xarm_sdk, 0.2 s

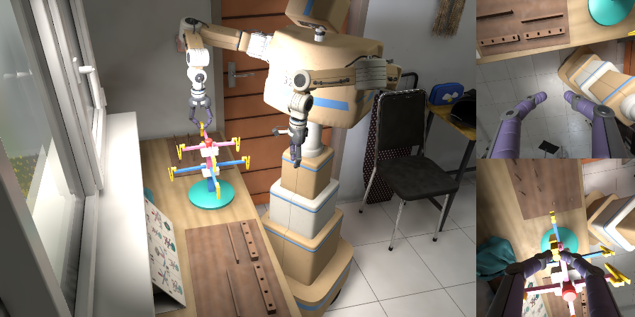R 313 -367 310, -4 0 -100, -61 79 3, 6, tips 0 -10 145, 0 13 146. L 356 119 350, 0 0 -100, -72 -70 0, 27, tips 0 22 146, 0 -22 147. Base. Camera 1419 688 1177, -65 -51 -57, -61 79 -1
right.set_servo_cartesian([313.5, -366.9, 310.1, 178.5, -1.5, -142.6])
right.set_gripper_position(42)
right.move_thumb(0.0, -10.3, 144.9)
right.move_index(0.0, 12.6, 145.7)
left.set_servo_cartesian([356.0, 119.1, 349.6, 180.0, -0.4, -46.0])
left.set_gripper_position(183)
left.move_thumb(0.0, 21.8, 146.0)
left.move_index(0.0, -22.0, 147.0)
base.move(0.0, 0.0, 0.0)

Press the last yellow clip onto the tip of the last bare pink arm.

right.set_servo_cartesian([309.1, -364.3, 307.4, 178.1, -1.5, -142.5])
right.set_gripper_position(0)
right.move_thumb(0.0, 19.8, 126.8)
right.move_index(0.0, -30.3, 114.8)
left.set_servo_cartesian([356.0, 118.8, 349.6, 179.9, -0.4, -46.0])
left.set_gripper_position(186)
left.move_thumb(0.0, 22.3, 145.7)
left.move_index(0.0, -21.9, 147.0)
